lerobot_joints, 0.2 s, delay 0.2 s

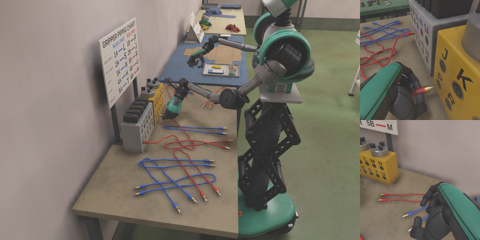R joints -10 50 16 109 77 -63 11, 433 -331 179, -1 50 -87, 100 3 0, 13, tips 17 27 107, 17 66 108, 6 43 74, -10 40 66, -22 39 60. L joints 36 -3 -48 61 -20 -95 144, 560 78 38, 51 -2 -86, 3 -100 5, 1, tips 17 -35 106, 18 -57 108, 7 -45 62, -10 -43 55, -22 -42 50. Torso joints 390. Base. Camera 250 1328 818, 15 -84 -53, -99 -17 0
{"right_j1.pos": -10.3, "right_j2.pos": 50.2, "right_j3.pos": 16.0, "right_j4.pos": 109.5, "right_j5.pos": 77.0, "right_j6.pos": -63.0, "right_j7.pos": 10.9, "right_grip.pos": 13, "right_thumb_x.pos": 17.5, "right_thumb_y.pos": 27.1, "right_thumb_z.pos": 106.6, "right_index_x.pos": 17.3, "right_index_y.pos": 66.4, "right_index_z.pos": 107.8, "right_middle_x.pos": 6.1, "right_middle_y.pos": 43.4, "right_middle_z.pos": 74.3, "right_ring_x.pos": -9.9, "right_ring_y.pos": 40.1, "right_ring_z.pos": 66.5, "right_little_x.pos": -21.7, "right_little_y.pos": 38.9, "right_little_z.pos": 60.0, "left_j1.pos": 36.4, "left_j2.pos": -2.5, "left_j3.pos": -47.6, "left_j4.pos": 61.0, "left_j5.pos": -19.9, "left_j6.pos": -94.6, "left_j7.pos": 143.6, "left_grip.pos": 1, "left_thumb_x.pos": 17.0, "left_thumb_y.pos": -35.0, "left_thumb_z.pos": 106.1, "left_index_x.pos": 18.5, "left_index_y.pos": -56.5, "left_index_z.pos": 108.0, "left_middle_x.pos": 6.6, "left_middle_y.pos": -44.8, "left_middle_z.pos": 62.2, "left_ring_x.pos": -9.9, "left_ring_y.pos": -43.2, "left_ring_z.pos": 55.4, "left_little_x.pos": -22.0, "left_little_y.pos": -42.1, "left_little_z.pos": 50.4, "t1.pos": 389.7, "forward.pos": 0.0, "left.pos": 0.0, "turn_left.pos": 0.0}

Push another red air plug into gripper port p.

{"right_j1.pos": -10.3, "right_j2.pos": 50.3, "right_j3.pos": 16.1, "right_j4.pos": 109.5, "right_j5.pos": 77.0, "right_j6.pos": -63.1, "right_j7.pos": 10.9, "right_grip.pos": 13, "right_thumb_x.pos": 17.4, "right_thumb_y.pos": 26.7, "right_thumb_z.pos": 106.3, "right_index_x.pos": 17.0, "right_index_y.pos": 66.4, "right_index_z.pos": 107.8, "right_middle_x.pos": 6.1, "right_middle_y.pos": 43.5, "right_middle_z.pos": 74.7, "right_ring_x.pos": -10.0, "right_ring_y.pos": 40.5, "right_ring_z.pos": 66.3, "right_little_x.pos": -21.5, "right_little_y.pos": 39.0, "right_little_z.pos": 60.0, "left_j1.pos": 36.4, "left_j2.pos": -2.4, "left_j3.pos": -47.5, "left_j4.pos": 61.2, "left_j5.pos": -19.8, "left_j6.pos": -94.6, "left_j7.pos": 143.4, "left_grip.pos": 0, "left_thumb_x.pos": 19.2, "left_thumb_y.pos": -45.0, "left_thumb_z.pos": 101.2, "left_index_x.pos": 20.5, "left_index_y.pos": -45.6, "left_index_z.pos": 102.0, "left_middle_x.pos": 6.6, "left_middle_y.pos": -45.8, "left_middle_z.pos": 61.2, "left_ring_x.pos": -10.2, "left_ring_y.pos": -43.5, "left_ring_z.pos": 55.0, "left_little_x.pos": -21.5, "left_little_y.pos": -42.7, "left_little_z.pos": 50.0, "t1.pos": 389.8, "forward.pos": 0.2, "left.pos": 0.0, "turn_left.pos": 0.0}
